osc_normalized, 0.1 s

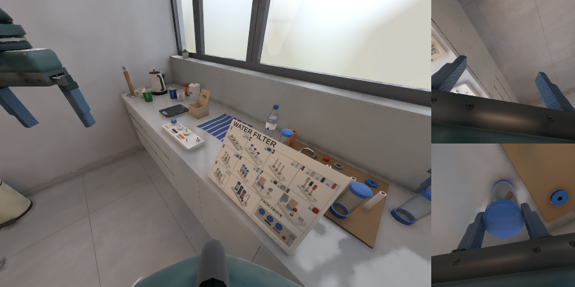R 363 -712 138, -1 0 -100, 95 30 -1, 56. L 379 317 419, 0 0 -100, 0 100 0, 110. Base. Camera 116 -1 563, 79 -1 -62, -1 -100 0

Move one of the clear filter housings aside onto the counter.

[0.000, 0.000, 0.000, 0.000, 0.006, 0.000, -0.28, 0.000, 0.000, 0.000, 0.000, 0.000, 0.000, -1.00, 0.000, 0.000, 0.000]
